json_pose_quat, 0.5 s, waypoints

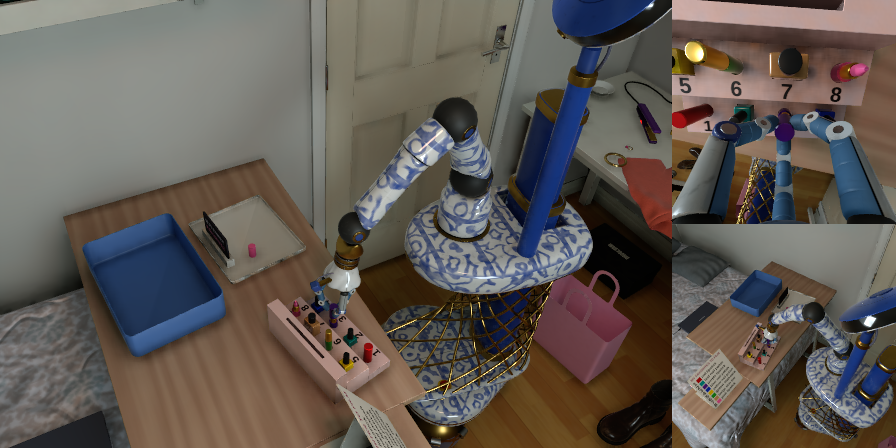R 491 177 95, 20 9 -97, -8 -99 -11, 15, tips 0 -15 145, 14 8 145, -14 8 145. Base. Camera 796 1110 1326, -22 -69 -69, -95 30 2
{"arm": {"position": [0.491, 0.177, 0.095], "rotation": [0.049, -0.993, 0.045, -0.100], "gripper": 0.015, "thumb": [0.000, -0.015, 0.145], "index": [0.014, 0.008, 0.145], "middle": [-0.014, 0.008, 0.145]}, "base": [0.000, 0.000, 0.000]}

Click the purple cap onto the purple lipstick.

{"arm": {"position": [0.491, 0.177, 0.076], "gripper": 0.000, "thumb": [0.000, 0.005, 0.134], "index": [-0.010, -0.008, 0.127], "middle": [0.012, -0.007, 0.127]}}
